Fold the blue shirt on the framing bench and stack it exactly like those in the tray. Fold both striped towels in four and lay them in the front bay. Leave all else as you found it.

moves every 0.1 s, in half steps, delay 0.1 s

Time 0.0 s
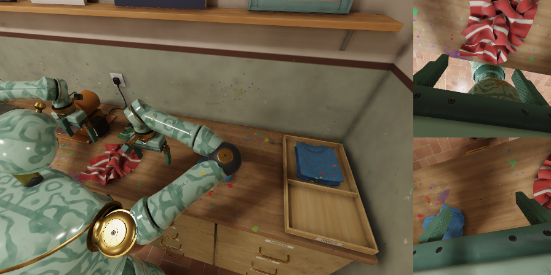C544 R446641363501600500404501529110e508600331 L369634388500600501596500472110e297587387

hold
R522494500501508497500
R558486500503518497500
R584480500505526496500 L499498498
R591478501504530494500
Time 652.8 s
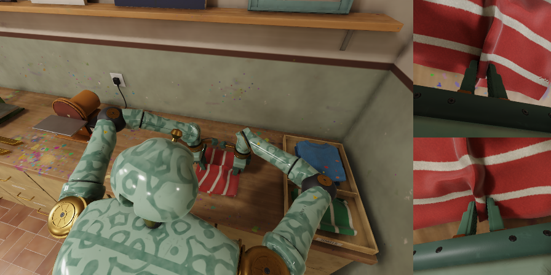C544 R528683382490599502520500598019e580629325 L492684390524597495480500402018e414602377

hold
R500504500502500499492 L499502498498500501493
hold
hold
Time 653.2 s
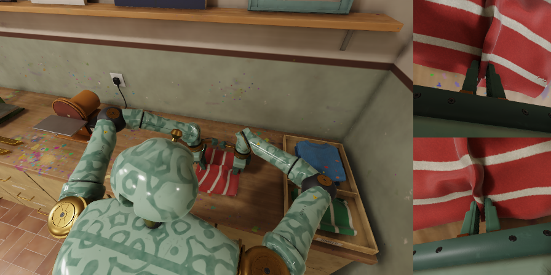C544 R528683382490599503520499598011e580629325 L492684389524597495480500402015e414602377

hold
R500504500500500500496 L500502500500500500493
hold
R500504500500500500503
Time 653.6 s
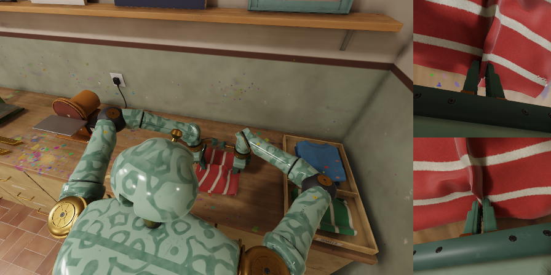C544 R528683382490599503521499598005e580629325 L492684390524597495480500402013e414602377

hold
R500504500500500500495 L500502500500500500494
hold
L499502498
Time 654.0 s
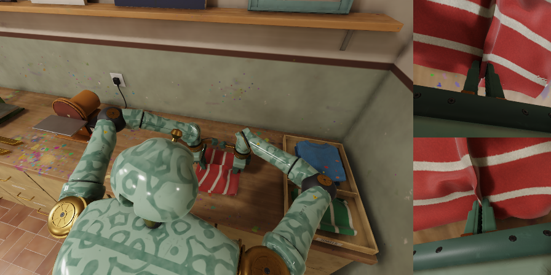C544 R528683382490599503521499598004e580629325 L492684390524597495480500402012e414602377

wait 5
R500502500
L500500500
hold
R500500500
L499498498
hold
R502498499 L500498500
L500496500
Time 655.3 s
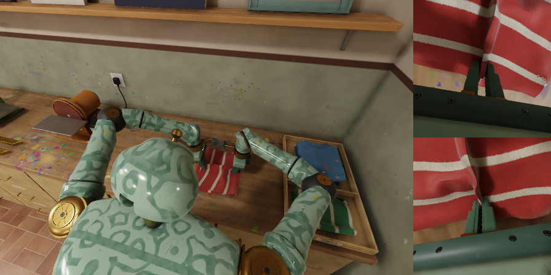C544 R528683382490599503521499598003e580629325 L491684389524597495480500402012e414602377

R499498498
hold
hold
hold
L499498498500500500510
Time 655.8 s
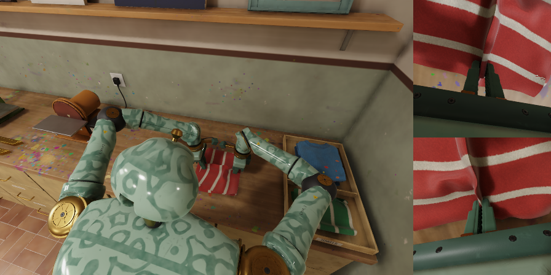C544 R528683382490599503521499598003e580629325 L491684390524597495480500402012e414602377

L499496498500500500508
L498494496
L500496494500500500506
L499498492
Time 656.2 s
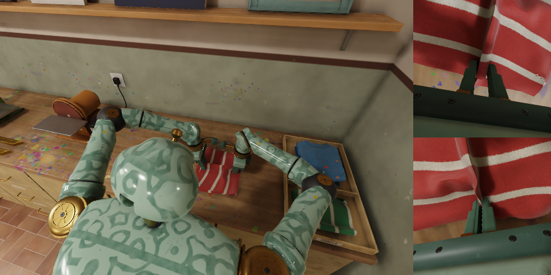C544 R528683382490599503521499598003e580629325 L491683389524597495480500402020e413601377

L499498492
L498502494
L498506496
L499508498
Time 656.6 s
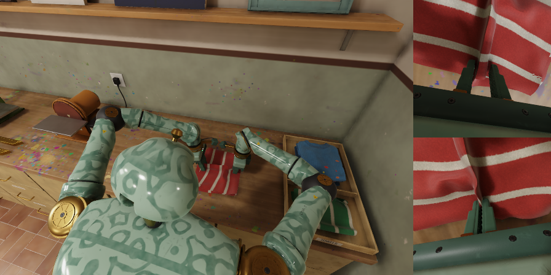C544 R528683382490599503521499598003e580629325 L491683388524597495480500402026e413601377

L500506500
L500504500
hold
hold
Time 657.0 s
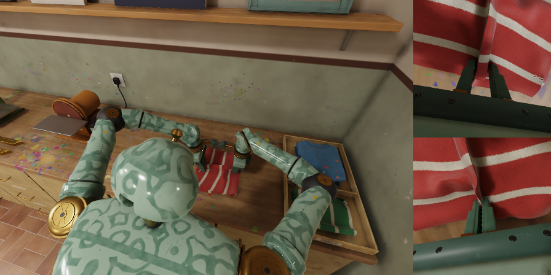C544 R528683382490599503521499598003e580629325 L491684388524597495480500402026e413601377

L500502500500500500494
L501502502500500500490
hold
L499502503500500500496
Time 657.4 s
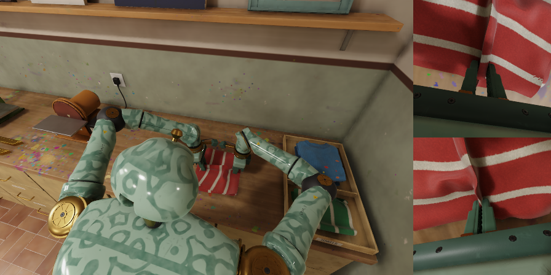C544 R528683382490599503521499598003e580629325 L491684388524597495480500402016e413602377

L500502504
L500502504500500500494
hold
L501502502
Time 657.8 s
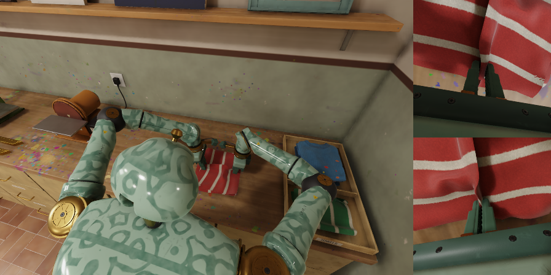C544 R528683382490599503521499598003e580629325 L491684389525597495480500402012e413602377

hold
L502504504501500502494
hold
L499504503
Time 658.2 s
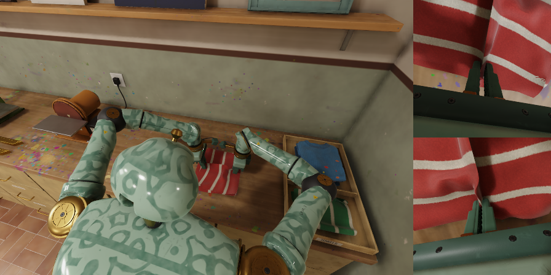C544 R528683382490599503521499598003e580629325 L492684390524597495480500402009e414602377

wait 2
L499502498
hold
L500500500
hold
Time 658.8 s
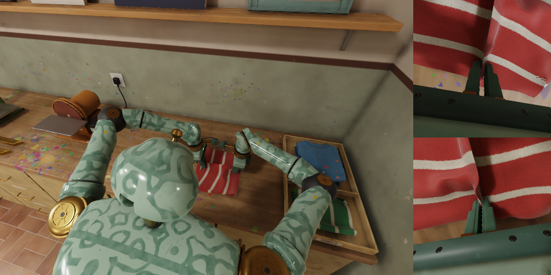C544 R528683382490599503521499598003e580629325 L492684390524597495480500402009e414602377

hold
L499500498
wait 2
R500488500 L499490498
R500476500 L499478498
R500470500 L499470498
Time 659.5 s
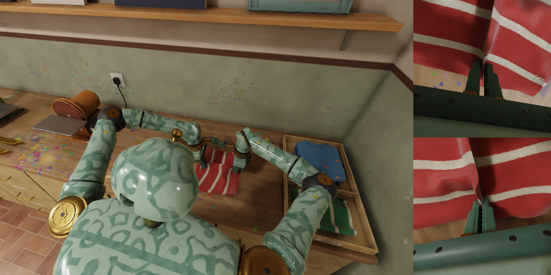C544 R528682382490599503521499598003e580628325 L492683390524597495480500402008e414602377

R499470498 L500470500
R499472498 L500472500
R499470498 L500470500e498482494
R499470498 L499470498e499482492
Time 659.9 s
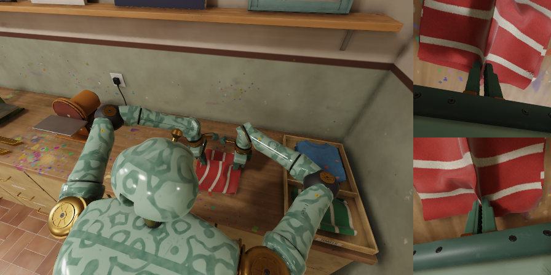C544 R528676382490599503520499598003e580625325 L492677390524597495480500402008e413599376

R499470498 L499470498e499480492
R502474499 L499474498
R501470502 L500468500
R499470498 L498470496
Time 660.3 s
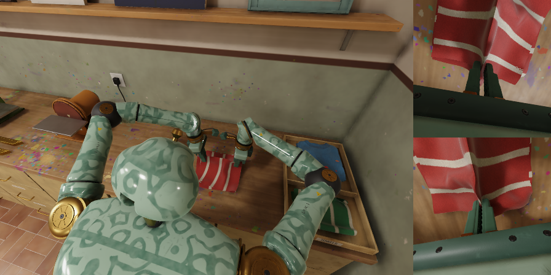C544 R529670382490599503521499598003e580621325 L492671390524597495480500402008e412595374

R499470498 L499470498
R499472498 L500472500
R500472500 L500474500
R500482500 L499482498
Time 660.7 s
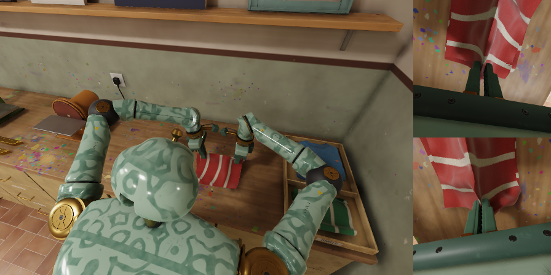C544 R528664382490599503521499598003e580618325 L492665390524597495480500402008e412592373

R499492498
hold
hold
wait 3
R500478500498498501500 L499478498497500499500
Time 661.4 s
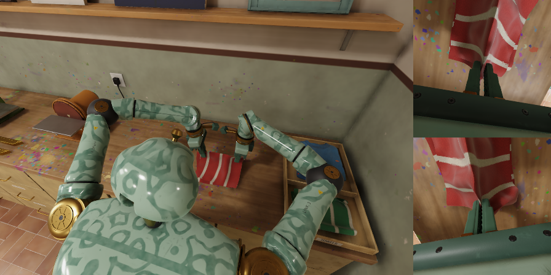C544 R528663382490599503521499598003e579617325 L492663390524597495480500402008e411592373

R500458500497496499500 L499456498497498499500e491498499
R499444498497496499500 L498444501497498499500
R499446498497496499500 L499448498496498500500
R502448499497498499500 L499446498496498500500
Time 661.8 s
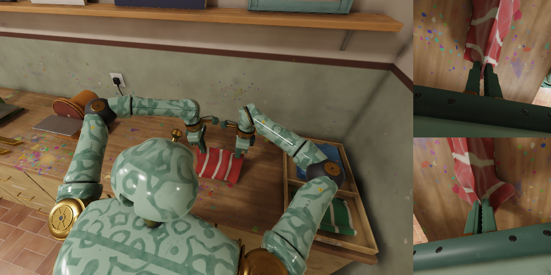C544 R528654382490600501518501598003e578612326 L491655390525597494481498402008e410591373

R504450498495496498500 L503450497497496499500
R518462497495492498500 L519462488497494497500e508498499
R535476496496488495500 L535476479495490498500e520514507
R548484495496486495500 L546484475495488498500e529516508
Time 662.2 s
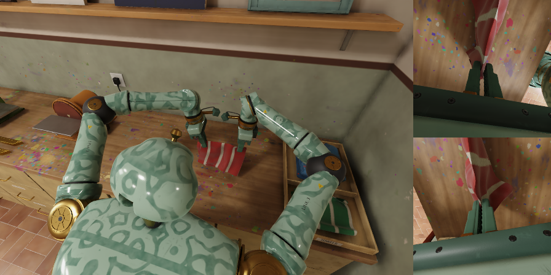C544 R531645382491600497514504599003e576605325 L494646389526596492485496401008e410588371

R550486495496484495500 L550484473497486497500
R547484494496484495500 L547484472496486495500e534502499
R547484494496486495500 L547482472494486496500e530506499
R546484496496486495500 L546484475494488496500e533504497
